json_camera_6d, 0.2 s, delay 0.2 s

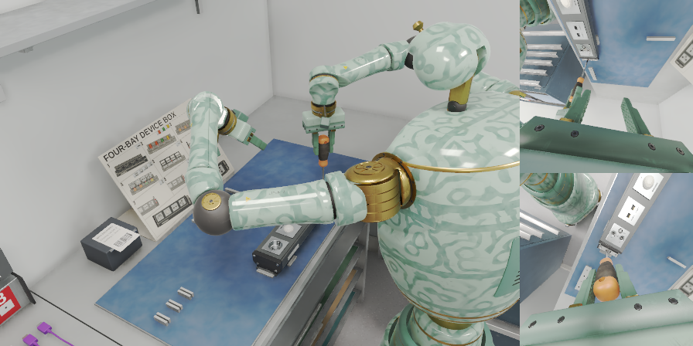R 185 -70 1304, 8 82 57, -98 16 -9, 33. L -17 -87 1230, 55 31 77, -68 -37 64, 55. Base. Camera 904, -8 -82 -56
{"right": {"position": [0.185, -0.070, 1.304], "rotation": [0.165, 0.551, -0.818, -0.983, 0.155, -0.093], "gripper": 0.033}, "left": {"position": [-0.017, -0.087, 1.230], "rotation": [-0.483, 0.876, -0.010, -0.679, -0.367, 0.636], "gripper": 0.055}, "base": [0.000, 0.000, 0.000]}

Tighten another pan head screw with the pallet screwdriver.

{"right": {"position": [0.185, -0.069, 1.306], "rotation": [-0.687, 0.454, -0.567, -0.723, -0.347, 0.598], "gripper": 0.000}, "left": {"position": [-0.016, -0.087, 1.229], "rotation": [-0.483, 0.876, -0.009, -0.678, -0.368, 0.636], "gripper": 0.055}, "base": [0.000, 0.000, 0.000]}
